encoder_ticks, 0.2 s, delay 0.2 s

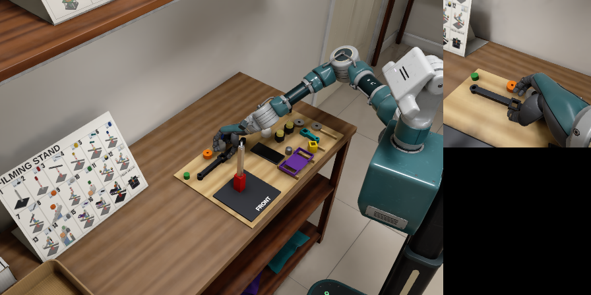R joints 92 43 -117 99 40 -37 106, 625 -89 52, 10 39 -91, 98 -18 3, 41, tips 15 19 124, 24 75 125, 6 75 126, -10 41 66, -22 39 60. Torso joints 665. Base. Camera 53 933 1179, 36 -63 -69, -87 -50 1
3090,2540,717,3170,2498,1632,3254,41,15,19,124,24,75,125,6,75,126,-10,41,66,-22,39,60,665,0,0,2048

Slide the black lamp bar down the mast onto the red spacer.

3082,2537,720,3166,2488,1629,3259,41,16,19,124,24,75,125,6,75,126,-10,41,66,-22,39,60,665,0,0,2048
